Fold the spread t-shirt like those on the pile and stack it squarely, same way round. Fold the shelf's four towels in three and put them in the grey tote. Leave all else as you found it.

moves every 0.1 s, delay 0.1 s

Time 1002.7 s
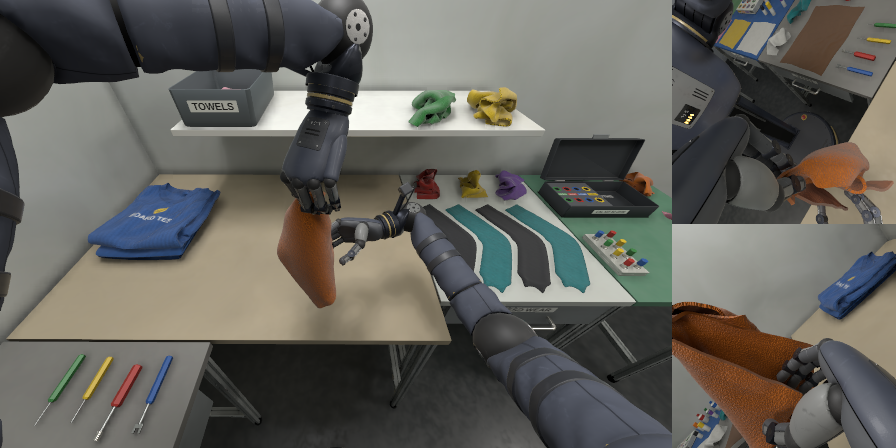C543 R500608341447510416415500553044t515518624i521576625m504576625r487576621l473579609e571611295 L493566331509598518545480587000t523465625i522447626m504453624r487453621l472451610e438509303 E500543

hold
R501500500
hold
hold
hold
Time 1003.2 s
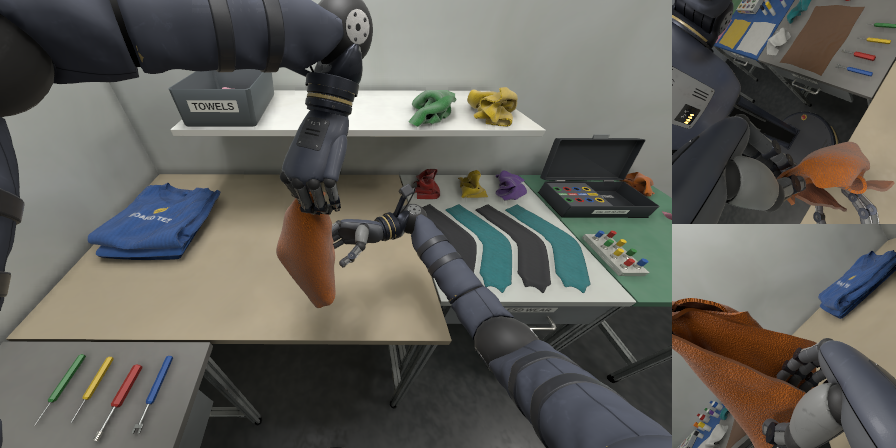C543 R500608340447510416415500553044t515518624i521576625m504576625r487576621l473579609e572613294 L493566331509598518545480587000t523465625i522447626m504453624r487453621l472451610e438509303 E500543

hold
hold
hold
hold
hold
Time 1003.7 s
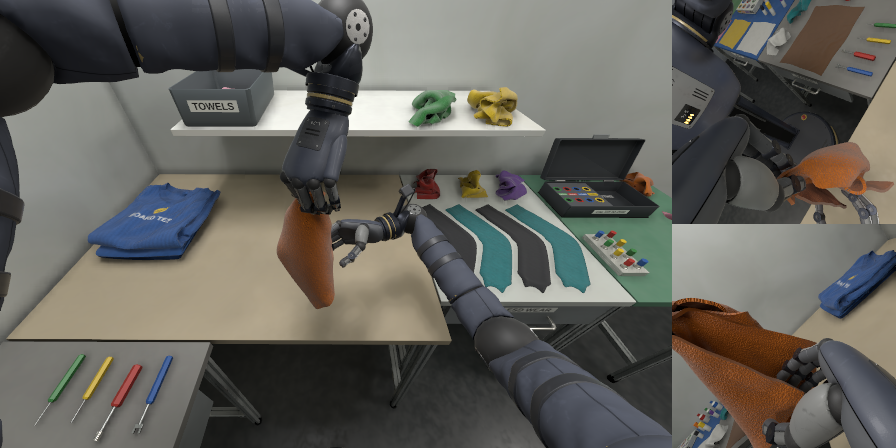C543 R500608340447510416415500553044t515518624i521576625m504576625r487576621l473579609e572613294 L493566331509598518545480587000t523465625i522447626m504453624r487453621l472451610e438509303 E500543

hold
hold
hold
hold
hold
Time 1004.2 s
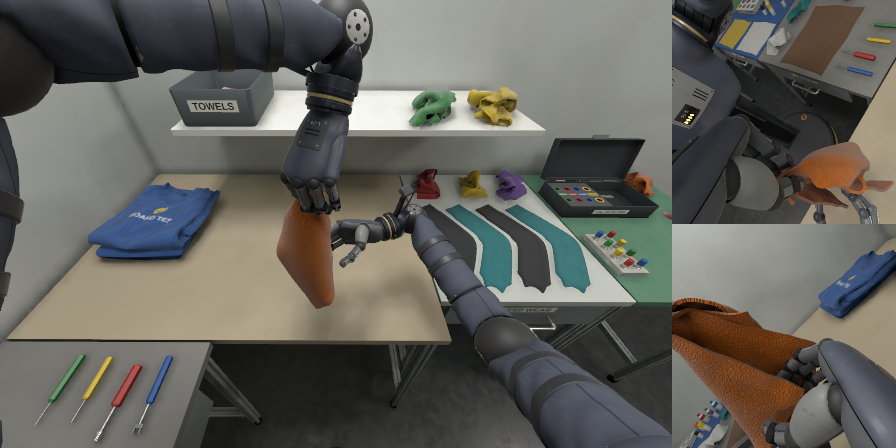C543 R500608340447510416415500553044t515518624i521576625m504576625r487576621l473579609e572613294 L493566331509598518545480587000t523465625i522447626m504453624r487453621l472451610e438509303 E500543

hold
hold
hold
hold
hold
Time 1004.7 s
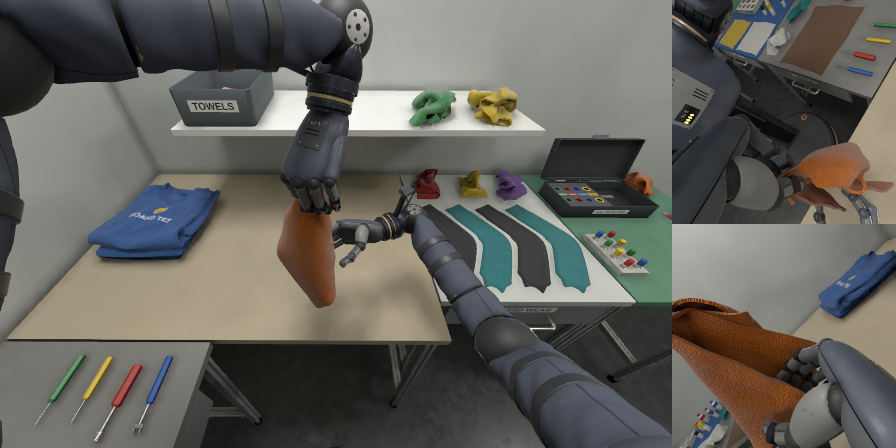C543 R500608340447510416415500553044t515518624i521576625m504576625r487576621l473579609e572613294 L493566331509598518545480587000t523465625i522447626m504453624r487453621l472451610e438509303 E500543

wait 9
Rt500502500i500498500m500499500r500499500l500498500
Rt500505500i500495500m500496500r500495500l500495500
Rl500495500
Rt500504500i500495500m500496500r500496500l500495500
Rt500503500i500495500m500496500r500496500l500495500
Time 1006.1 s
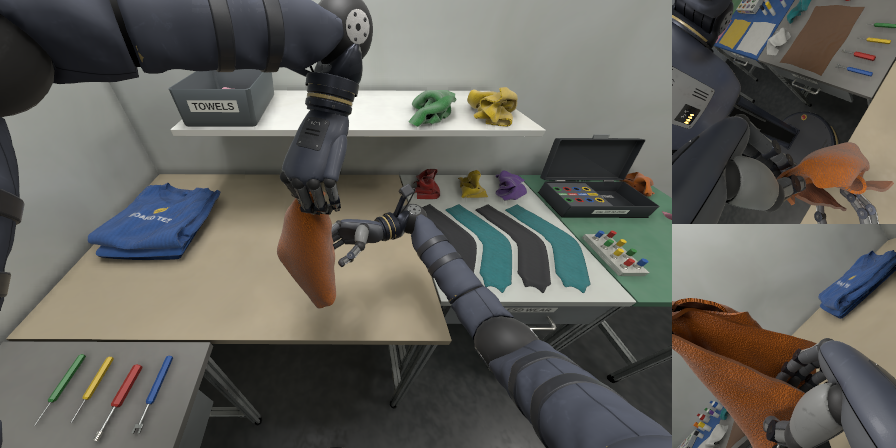C543 R500608340447510416415500553037t515521624i521572625m504573625r487573621l473575609e572613294 L493566331509598518545480587000t523465625i522447626m504453624r487453621l472451610e438509303 E500543

Rt500503500i500495500m500496500r500496500l500495500
Rt500503500i500495500m500496500r500496500l500495500
Rt500503500i500495500m500496500r500496500l500495500
Rt500503500i500495500m500496500r500496500l500495500
Rt500503500i500495500m500496500r500496500l500495500
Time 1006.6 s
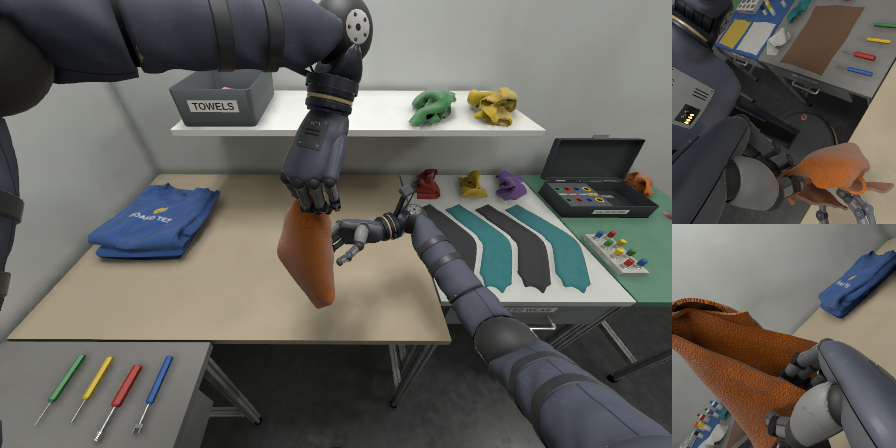C543 R500608340447510416415500553027t515525624i521566625m504568625r487568621l473568609e572613294 L493566331509598518545480587000t523465625i522447626m504453624r487453621l472451610e438509303 E500543

Rt500504500i500495500m500496500r500496500l500495500
Rt500504500i500495500m500496500r500496500l500495500
Rt500504500i500495500m500496500r500496500l500495500
Rt500504500i500495500m500496500r500496500l500495500
Rt500504500i500495500m500496500r500496500l500495500
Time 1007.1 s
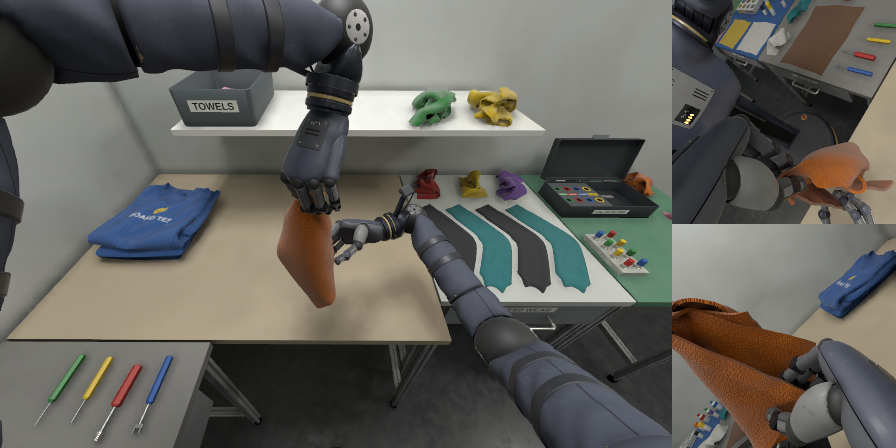C543 R500608340447510416415500553014t515530624i521558626m504561625r487561621l472560609e572613294 L493566331509598518545480587000t523465625i522447626m504453624r487453621l472451610e438509303 E500543

Rt500504500i500494500m500496500r500496500l500495500
Rt500504500i500494499m500496500r500496500l500495500
Rt500504500i500494499m500496500r500496500l500495500
Rt500505500i500495498m500496500r500496500l500495500
Rt500506500m500495500r500495500
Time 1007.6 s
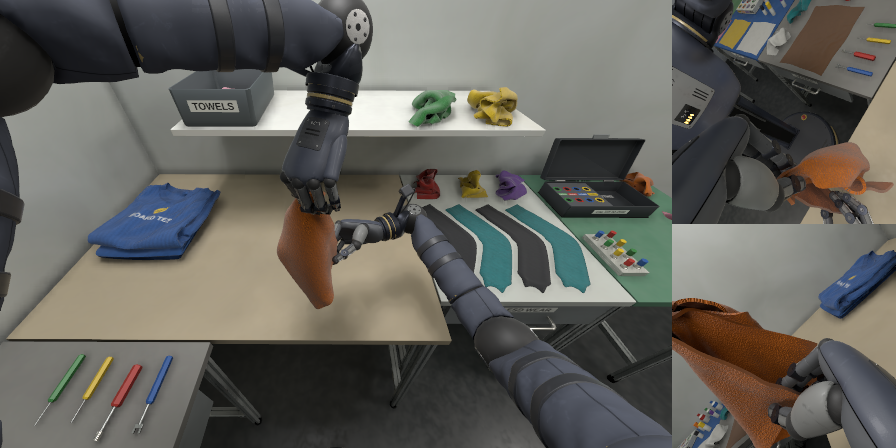C543 R500608340447510416415500553004t515535624i521551626m504556625r487556621l472553609e572613294 L493566331509598518545480587000t523465625i522447626m504453624r487453621l472451610e438509303 E500543

Rt499507500m500495500r500495500
Rt500502499i499497499m500494500r500495500
Ri499499500m500494500r500496500
Rt501515495i498494498m500497498
Rt502530489i498487495m500495496
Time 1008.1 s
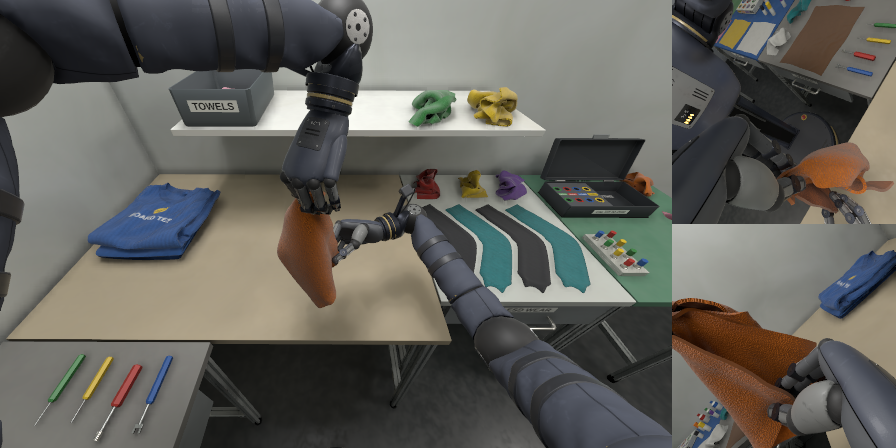C543 R500608340447510416415500553001t515534625i522551626m504550626r487548622l472549609e572613294 L493566331509598518545480587000t523465625i522447626m504453624r487453621l472451610e438509303 E500543

Rt504540481i498481491m501492494
Rt505539480i498480490
Ri499479490
Ri498479490
Rt504537481
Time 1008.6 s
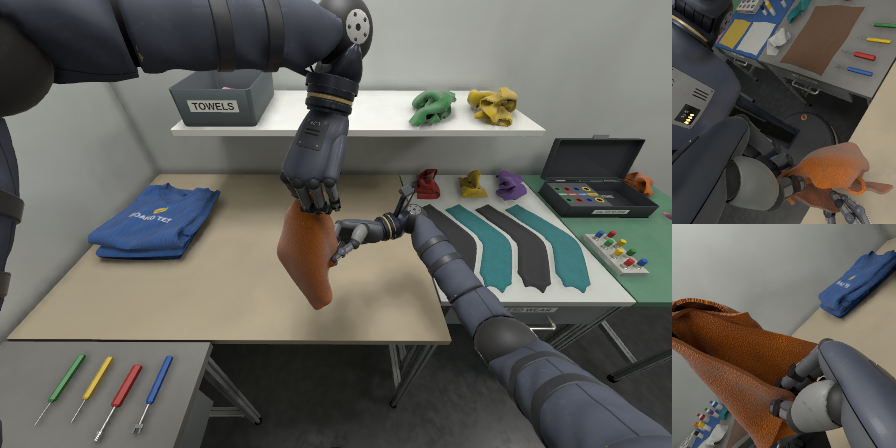C543 R500608340447510416415500553000t516539625i522552626m504551626r487547621l472549609e572613294 L493566331509598518545480587000t523465625i522447626m504453624r487453621l472451610e438509303 E500543

hold
hold
Rt504537481
hold
hold
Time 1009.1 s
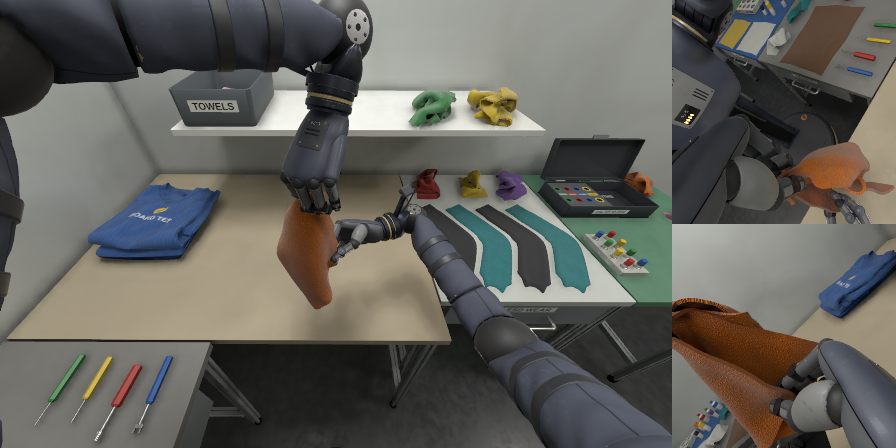C543 R500608340447510416415500553000t516539625i521553626m505552626r487547621l472549609e572613294 L493566331509598518545480587000t523465625i522447626m504453624r487453621l472451610e438509303 E500543

hold
Rm500489494
hold
hold
Rt504537481i498477490
